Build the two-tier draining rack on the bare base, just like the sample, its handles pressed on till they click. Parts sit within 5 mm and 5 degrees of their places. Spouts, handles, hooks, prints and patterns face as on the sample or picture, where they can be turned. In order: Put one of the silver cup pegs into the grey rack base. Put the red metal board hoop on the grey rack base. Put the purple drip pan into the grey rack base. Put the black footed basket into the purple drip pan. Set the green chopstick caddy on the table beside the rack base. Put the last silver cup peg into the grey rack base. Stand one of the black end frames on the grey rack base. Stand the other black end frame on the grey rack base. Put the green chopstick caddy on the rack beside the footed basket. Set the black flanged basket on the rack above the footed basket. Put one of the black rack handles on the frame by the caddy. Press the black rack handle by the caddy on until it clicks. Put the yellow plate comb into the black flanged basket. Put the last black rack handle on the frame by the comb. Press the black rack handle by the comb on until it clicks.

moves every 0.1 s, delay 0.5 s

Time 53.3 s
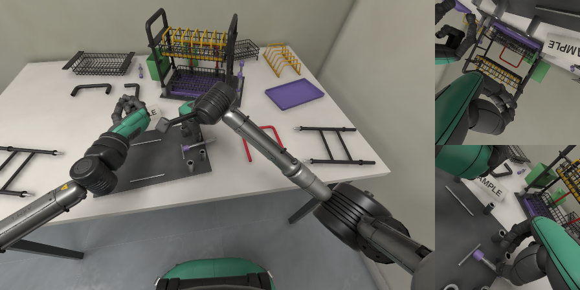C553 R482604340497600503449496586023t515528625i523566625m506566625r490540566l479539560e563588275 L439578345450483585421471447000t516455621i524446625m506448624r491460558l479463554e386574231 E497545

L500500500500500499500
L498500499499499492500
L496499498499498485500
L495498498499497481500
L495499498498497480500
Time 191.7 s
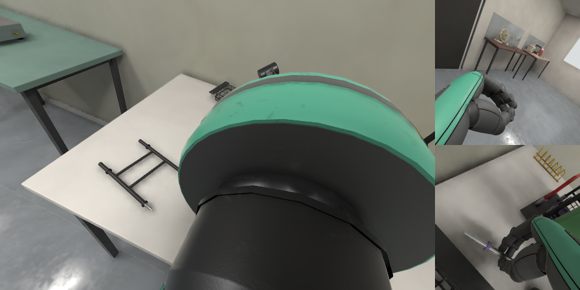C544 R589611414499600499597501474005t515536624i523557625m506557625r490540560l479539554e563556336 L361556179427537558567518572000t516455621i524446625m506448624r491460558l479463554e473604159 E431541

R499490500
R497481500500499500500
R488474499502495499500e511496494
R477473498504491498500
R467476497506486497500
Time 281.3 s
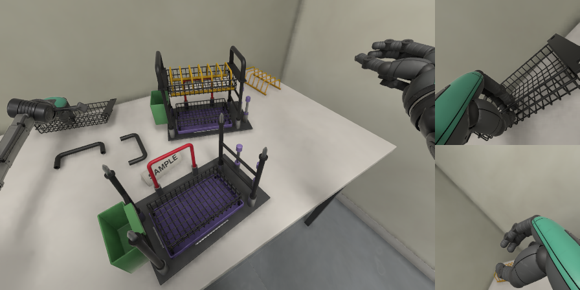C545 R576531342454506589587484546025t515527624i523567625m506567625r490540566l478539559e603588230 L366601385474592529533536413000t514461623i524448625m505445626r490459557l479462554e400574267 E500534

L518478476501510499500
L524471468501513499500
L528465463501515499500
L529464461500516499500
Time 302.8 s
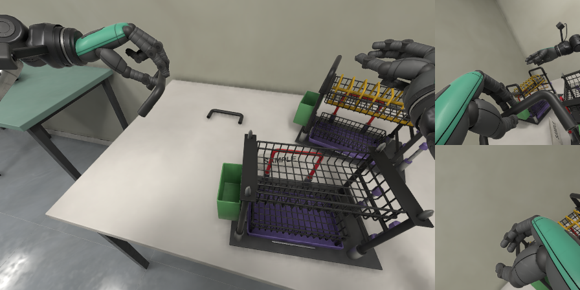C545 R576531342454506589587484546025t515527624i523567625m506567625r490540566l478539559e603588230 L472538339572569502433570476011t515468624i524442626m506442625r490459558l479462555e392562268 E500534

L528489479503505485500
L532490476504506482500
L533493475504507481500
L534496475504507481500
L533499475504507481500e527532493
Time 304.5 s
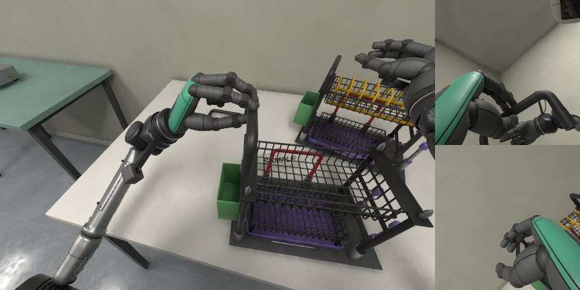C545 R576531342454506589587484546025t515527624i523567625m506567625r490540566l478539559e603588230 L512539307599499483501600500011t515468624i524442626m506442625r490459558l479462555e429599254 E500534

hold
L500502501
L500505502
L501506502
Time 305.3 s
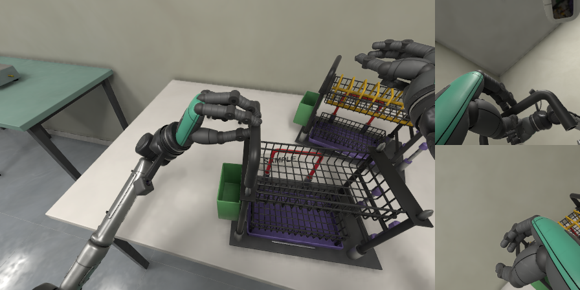C545 R576531342454506589587484546025t515527624i523567625m506567625r490540566l478539559e603588230 L513544307598497483503600500011t515468624i524442626m506442625r490459558l479462555e431600251 E500534

L500510499
L500512500
L500512500
hold
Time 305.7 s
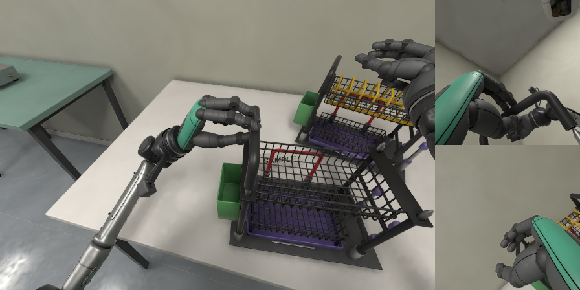C545 R576531342454506589587484546025t515527624i523567625m506567625r490540566l478539559e603588230 L513547308598497483503600500011t515468624i524442626m506442625r490459558l479462555e432601250 E500534

hold
L500501500
hold
hold
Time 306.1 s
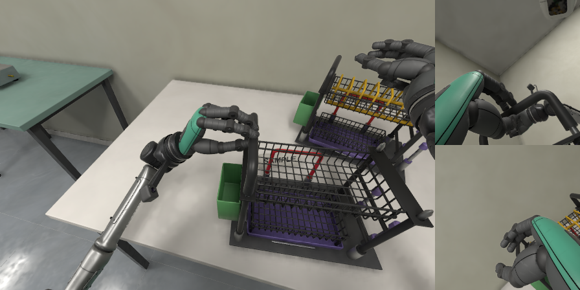C545 R576531342454506589587484546025t515527624i523567625m506567625r490540566l478539559e603588230 L513552308598497483503600500011t515468624i524442626m506442625r490459558l479462555e433602248 E500534

Lt501492498i499504499m500504498
Lt500501500i500501500m500501500
Li500499500m500499500
Lt500502500i500499500m500499500
Lt500502500i500498500m500498500
Lt500503500i500498499m500498499
Lt500508500i500490499m500491499r500500502l500500501
Lt500508500m500491499l500500502
Lt500505500i500493499m500493500r500499504l500499504
Lm500498500r500500504
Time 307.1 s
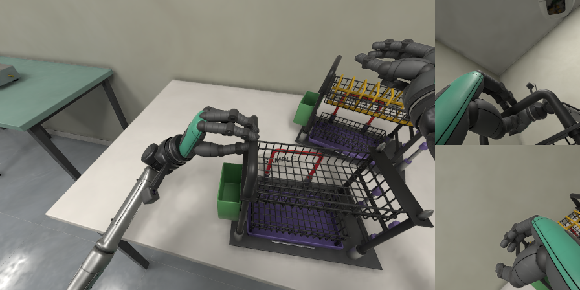C545 R576531342454506589587484546025t515527624i523567625m506567625r490540566l478539559e603588230 L513552308598497483503600500014t515468624i524439627m506439626r490459558l479462555e433602248 E500534

hold
hold
Li500501500r500500502l500500501
hold
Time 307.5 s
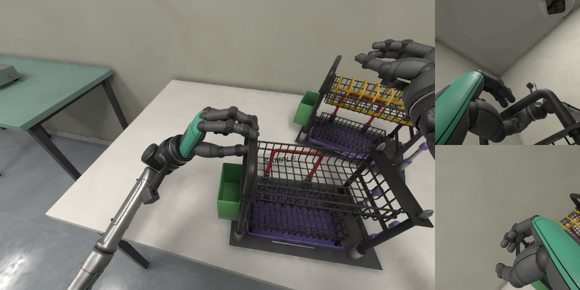C545 R576531342454506589587484546025t515527624i523567625m506567625r490540566l478539559e603588230 L513553308598497483503600500029t515475624i524431626m507432625r490459559l479462555e433602248 E500534

L500499500500500502500r499500502
L500499499501500505500
L499498499502500509500r500500501
L500497498502500514500e475490512
L500496498502499517500
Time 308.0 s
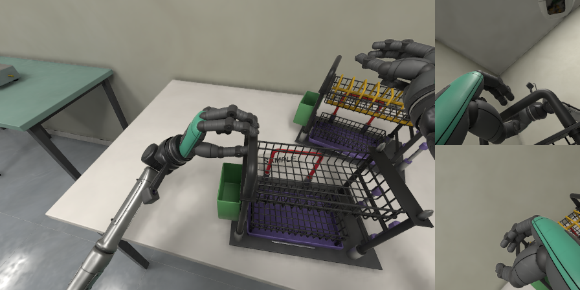C545 R576531342454506589587484546025t515527624i523567625m506567625r490540566l478539559e603588230 L513553308598497483503600500032t515477624i524430625m507429625r491459564l478462559e433602248 E500534

L500497497503499519500
L500497497503500520500
L501496497503500520500
L501496497503500520500
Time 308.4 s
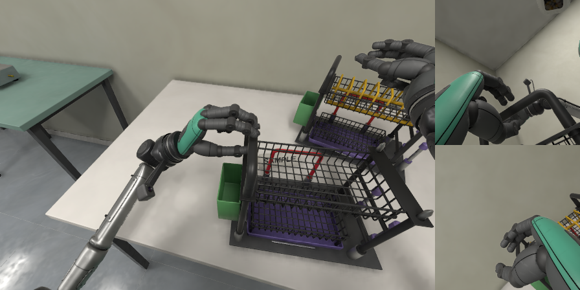C545 R576531342454506589587484546025t515527624i523567625m506567625r490540566l478539559e603588230 L513552307598506483494600502032t515477624i524430625m507429625r490459565l478461559e430601249 E500534

L501496497503499520500
L501497497503499520500e478470521
L501497497503500519500
L502498497503500519500
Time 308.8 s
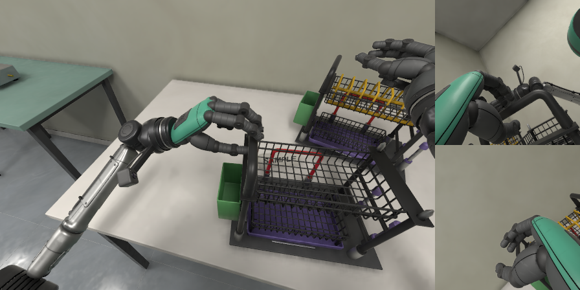C545 R576531342454506589587484546025t515527624i523567625m506567625r490540566l478539559e603588230 L514552306592536484464593506032t515477624i524430625m507429625r490459566l478461559e416592258 E500534

L503500496503500520500
L503502495504499520500
L503503494504499520500
L504503494503500519500
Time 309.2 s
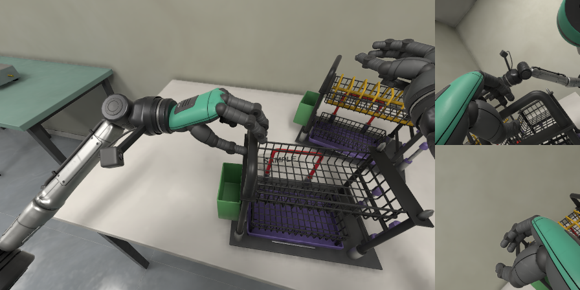C545 R576531342454506589587484546025t515527624i523567625m506567625r490540566l478539559e603588230 L514552305578561487440580510032t515477624i524430625m507429625r490459566l478461559e408580267 E500534

L505503494503500519500
L504504495503500517500
L504504496502500514500
L503507497501500510500
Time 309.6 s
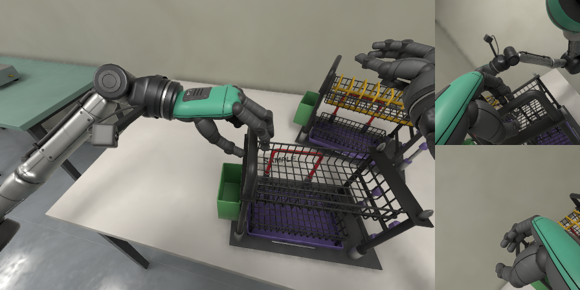C545 R576531342454506589587484546025t515527624i523567625m506567625r490540566l478539559e603588230 L514553304561578490423562512032t515477624i524430625m507429625r490459566l478461559e405572273 E500534

L503510498501500505500e501494503
L502513499
L500514499
L500516499
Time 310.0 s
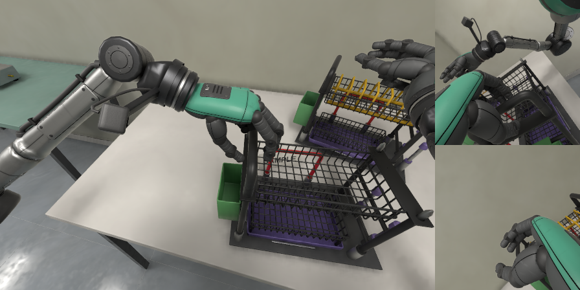C545 R576531342454506589587484546025t515527624i523567625m506567625r490540566l478539559e603588230 L515555302538592494409538514032t515477624i524430625m507429625r490459566l478461559e408561282 E500534

hold
Lr499501503
hold
Lr500502504
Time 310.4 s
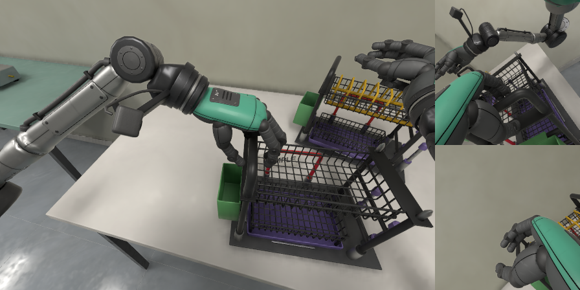C545 R576532343454506589587484546025t515527624i523567625m506567625r490540566l478539559e603588230 L516558302535594496407535515032t515477624i524430625m507429625r490458563l478461559e408560283 E500534

L500513499t500497500i500502500m500503500r500503505
L500508499i500501500m500501500r501502504
L499501500t501492499i499503500m500504499r500502502l501499499
L498493503t501487497i499506499m500506498r500501499l501499497
L497485506t501485496i499508498m499508497r500500497
L497481508i499507498m499506498l501500497
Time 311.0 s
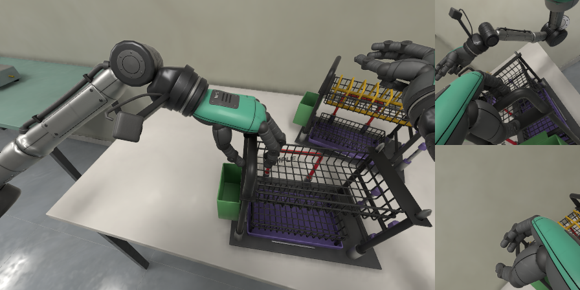C545 R576532343454506589587484546025t515527624i523567625m506567625r490540566l478539559e603588230 L516558302535594498408535515032t515477624i524430625m507430625r490458562l478462559e408560283 E500534

L498485507t499509502i501497501m500497502r500501503l500500502
L499492505t499513503l500501502
Lt499513503i501494502m501495502r500501503l500500502
Lt500505502i500498501m500498501r500500502l500500502
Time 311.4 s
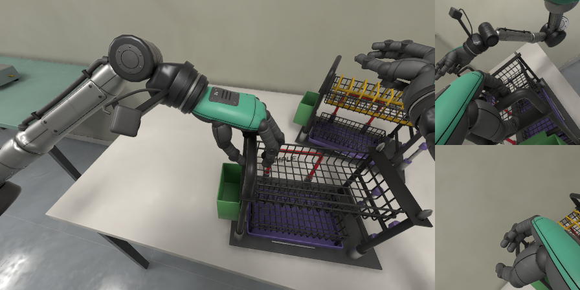C545 R576532342454506589587484546025t515527624i523567625m506567625r490540566l478539559e603588230 L515556302534594496407534515016t516466623i523435625m506435624r490459563l479461558e409558284 E500534

Lt500500501l500500501
Lt500498500i500501500
Lt500491499i500507499m500506499
hold
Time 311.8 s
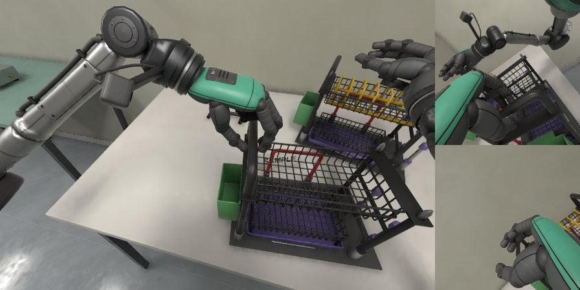C545 R576531342454506589587484546025t515527624i523567625m506567625r490540566l478539559e603588230 L515552305534594495407534515022t515471624i524434625m506434625r490460565l479461558e410557285 E500534

Li500506500m500506500
Lt500496500i500504500m500505500
Lt500501500i500499500m500505500
Lt500497499i499501499m500501499
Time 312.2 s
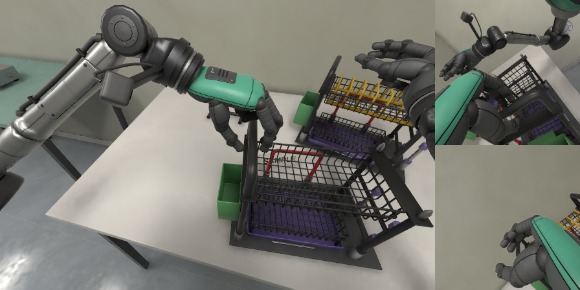C545 R576531342454506589587484546025t515527624i523567625m506567625r490540566l478539559e603588230 L515552305534594495407534515023t515472625i524435626m506434626r490460566l478461560e410557285 E500534

Lt501492497i499503499m500502498r500499498l501499498
Lt501487496i499506498m500503497r500500497
Lt501489497m500504498l501499497
Lm500505498r500500497
Lr500500497l500500498
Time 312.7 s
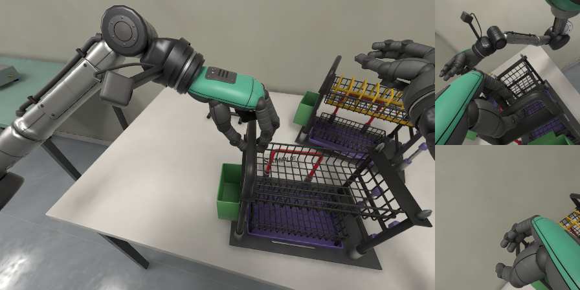C545 R576532342454506589587484546025t515527624i523567625m506567625r490540566l478539559e603588230 L515552305534594495407534515013t515468625i524439625m506440626r490460566l478461560e410557285 E500534

Lr500500497l500500498
Lr500500497l500500498
hold
L500498500r500499497l500499498
L500497500
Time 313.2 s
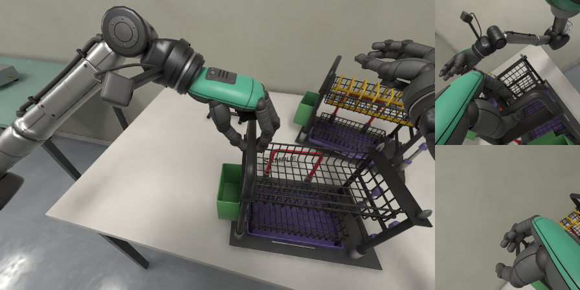C545 R576532342454506589587484546025t515527624i523567625m506567625r490540566l478539559e603588230 L515552305534594495407534515011t515466624i523440625m507440625r490460562l479460556e410557285 E500534

hold
Lr500499498l500499498
hold
hold
Lr499498499
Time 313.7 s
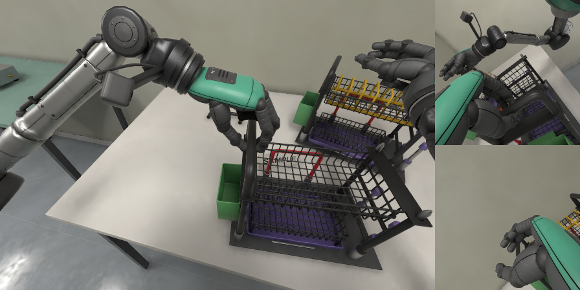C545 R576532342454506589587484546025t515527624i523567625m506567625r490540566l478539559e603588230 L515552305534594495407534515011t515466624i523440625m507440625r490460559l479460554e410557285 E500534

hold
L499498499
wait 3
Lt501495498i500502499m500502499
Lt500501500i500501500m500501500
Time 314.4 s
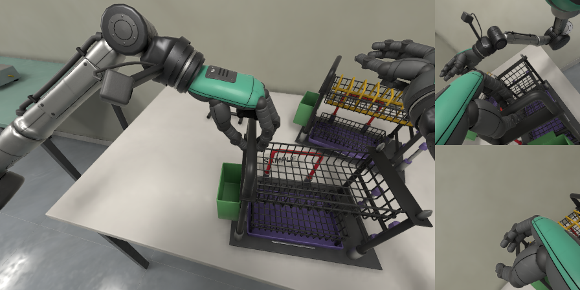C545 R576532342454506589587484546025t515527624i523567625m506567625r490540566l478539559e603588230 L514551305534594495407534515011t515466624i523440625m507440625r490457556l478458551e410557285 E500534

Li500499500m500499500
Lt500501500i500498500m500498500
Lt500501500i500497500m500497500
Lt500502500i500497500m500497500
Lt500508500i500493500m500493500r500502504l501502502
Lr500501504l500501503
Lr500502507l501502506
Lm499498500l500500504
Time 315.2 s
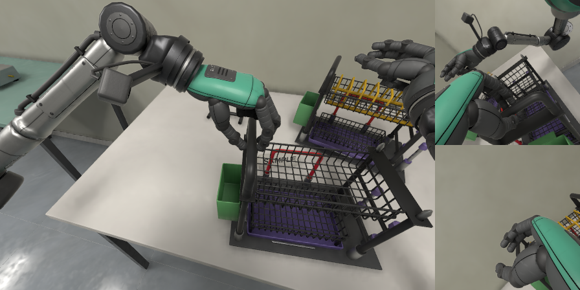C545 R576532342454506589587484546025t515527624i523567625m506567625r490540566l478539559e603588230 L514551305534594495407534515015t515468624i524438625m507438625r490457556l478458551e410557285 E500534

Lr500500504l500500502
Lr500500502l500500502
Lr500500502
hold
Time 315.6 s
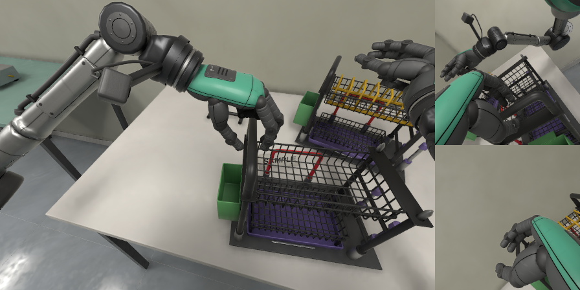C545 R576532342454506589587484546025t515527624i523567625m506567625r490540566l478539559e603588230 L514551305534594495407534515028t515475624i524432625m507431625r490458559l478459553e410556285 E500534

Lr500500502l501500501
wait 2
Ll500501501
hold
L500500500
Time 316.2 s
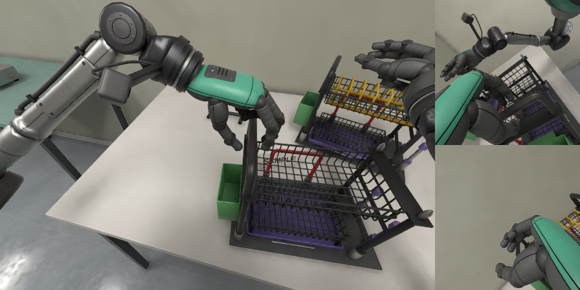C545 R576532342454506589587484546025t515527624i523567625m506567625r490540566l478539559e603588230 L514551305534594495407534515031t515476624i524431625m506430625r490459566l478460559e410556285 E500534

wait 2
R506497505498499498500t500504500i500496500m500495500 L497491501
R513494511495499495500 L494482502500498500500
R522491518491498492500t500504500 L493479505499494497500
R529490524488498489500i500499500 L494483507497489494500
R535491527487497487500t501506499i500498500m500497499r500501498l501500498e536447511 L495487510496486491500
R537494529486497486500t500499500i500501500m500499500r500501500l501500500 L495491512496485490500
R538498529485497486500t500504499i500498500m500498499r500500499 L495494513496484489500
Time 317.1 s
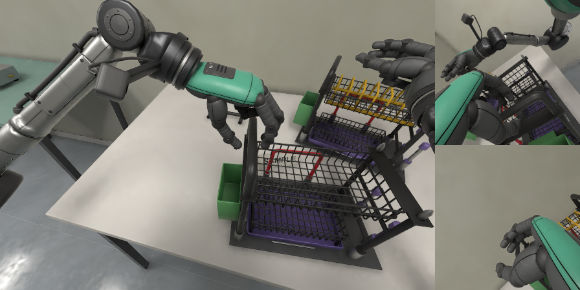C545 R577531344454509588587483547021t515528624i523565625m506565625r490540566l478539559e604587230 L514549305534594495407534515031t515476624i524431625m506430625r490459566l478461560e410556285 E500534

R539501529485497487500t499498501i500500501m500502501r500500501l500500501 L494494513496483489500e482504484
R540505528486497487500i500499500 L493494513496483490500
R541508527486498487500 L491495513496484490500
R538512526487498487500t500499500 L489495514496484490500
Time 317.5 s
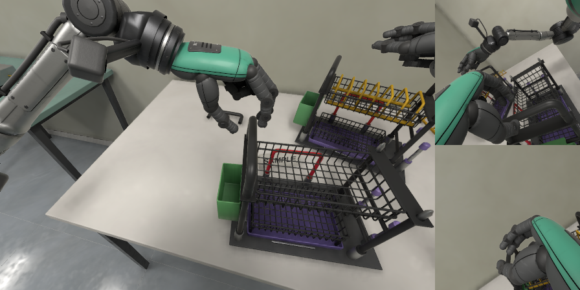C545 R589528353453529583582478554013t516533624i523562625m506561625r490540565l479539558e616571235 L512542308543590497410543499031t515476624i524431625m506430625r490459566l478461560e406555283 E500534

R533514524488498488500 L486495516496483489500
R524513519491498491500 L484495516496483490500
R516509513493498494500 L483496515496484490500
R507505507 L481495515496484490500
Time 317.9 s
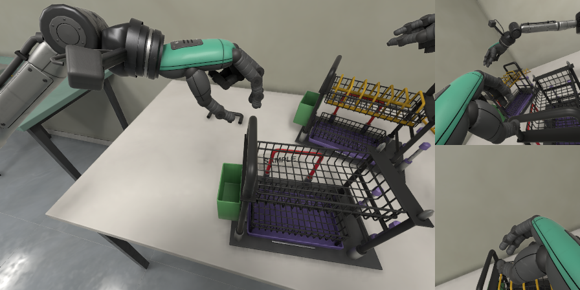C545 R607530365458556571574476563015t515532625i523562625m506562626r490541566l479539559e624549241 L509539315557582504421556473031t515476624i524431625m506430625r490459566l478461560e398557276 E500534

R502502502499500498500 L479496515496483490500
L477497515496483490500
L476498514496483489500
L474498514496484489500
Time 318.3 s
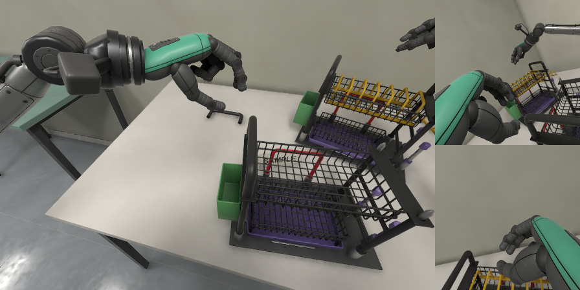C545 R618535372463570561568476569016t515531624i523562625m506562626r490541566l479539559e621549251 L503537322566574514439564453031t515476624i524431625m506430625r490459566l478461560e392558269 E500534

L472499515496484490500
L470500514496483490500
L469501513496483490500
L467502511496483490500
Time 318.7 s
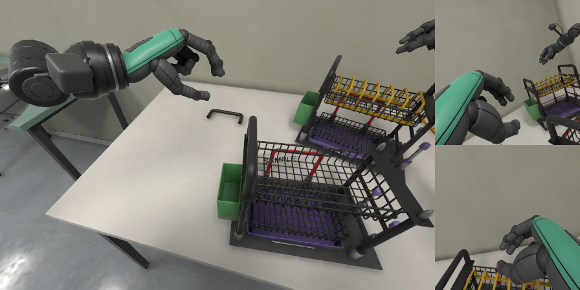C545 R618536373464571560568476569016t515531624i523562625m506562626r490541566l479539559e620549252 L495535328572565526461568437031t515476624i524431625m506430625r490459566l478461560e386559261 E500534

L466503511496483490500
L464504510496483490500
L463504510496483490500
L462506509496483490500
